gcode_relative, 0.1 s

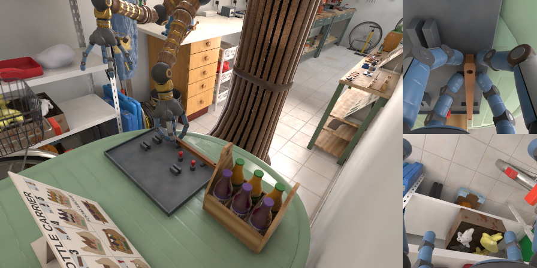R 694 -332 942, 8 6 -100, 98 -21 7, 195, tips 0 -110 179, 109 0 179, 0 109 179, -109 0 179. L 593 106 760, -5 27 -96, -58 -79 -19, 36, tips 0 28 179, 27 0 179, 0 -28 179, -28 0 179. Base. Camera 1031 762 1384, -54 -59 -60, -78 62 10

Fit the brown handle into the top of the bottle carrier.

T2 G91 G1 X0.0 Y0.0 Z0.0 A0.0 B0.0 C0.0 S30.8
T2 M100 (thumb) 0.0 -4.9 0.0
T2 M100 (index) -4.9 0.3 -0.1
T2 M100 (middle) 0.0 4.1 0.0
T2 M100 (ring) 4.5 0.0 0.7
